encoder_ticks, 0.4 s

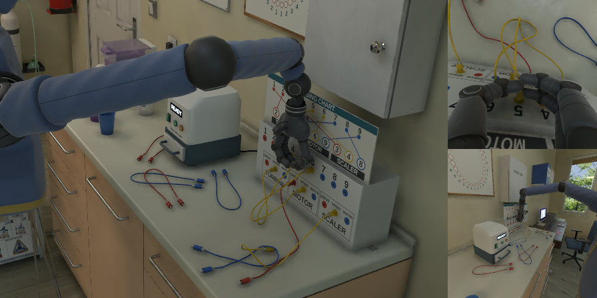R joints 117 35 -121 88 -73 21 33, 879 -278 1064, 5 2 -100, -30 95 1, 0, tips 0 -11 159, 15 5 159, -15 12 161. Torso joints 686. Base. Camera 79 -1747 1909, 33 84 -44, 94 -34 5
3384,2442,673,3045,1213,2287,2425,0,0,-11,159,15,5,159,-15,12,161,686,0,0,2048

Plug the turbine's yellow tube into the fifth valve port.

3378,2431,672,3024,1213,2292,2415,0,0,3,149,15,-4,153,-15,-3,153,686,0,0,2048
